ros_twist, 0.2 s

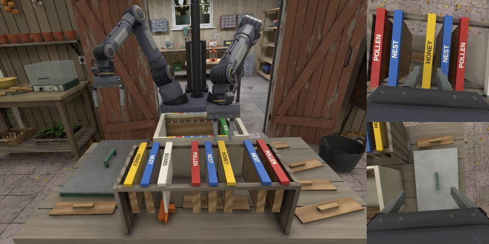R 405 -409 343, 26 0 -97, 0 -100 0, 110. L 630 78 275, 34 0 -94, 1 -100 0, 40. Base. Camera 1251 -23 639, -90 -6 -43, -4 100 -5

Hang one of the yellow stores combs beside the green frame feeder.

right_twist: {linear: {x: 0.002, y: -0.001, z: -0.001}, angular: {x: 0.00, y: 0.00, z: 0.00}}
right_gripper: {position: 0.110}
left_twist: {linear: {x: 0.152, y: 0.003, z: -0.091}, angular: {x: 0.00, y: 0.00, z: 0.00}}
left_gripper: {position: 0.032}
cmd_vel: {linear: {x: 0.000, y: 0.000}, angular: {z: 0.00}}
